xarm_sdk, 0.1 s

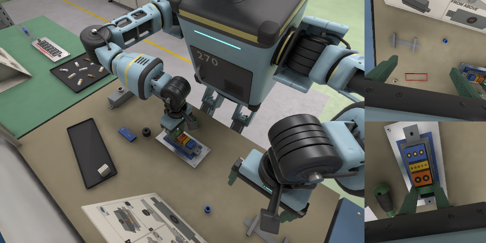R 351 4 904, 1 0 -100, 100 -1 1, 32. L 450 326 1067, 0 0 -100, 0 -100 0, 110. Base. Camera 656 293 1504, -47 -41 -78, -65 76 -1
right.set_servo_cartesian([350.6, 3.6, 904.0, 179.3, -0.1, 89.6])
right.set_gripper_position(245)
left.set_servo_cartesian([450.4, 326.4, 1066.8, 180.0, 0.0, 0.1])
left.set_gripper_position(850)
base.move(0.0, 0.0, 0.0)

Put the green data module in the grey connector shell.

right.set_servo_cartesian([350.8, 4.4, 903.0, 179.2, -0.2, 89.6])
right.set_gripper_position(336)
left.set_servo_cartesian([450.6, 326.7, 1066.4, 179.9, 0.0, 0.1])
base.move(-0.2, 0.0, 0.0)
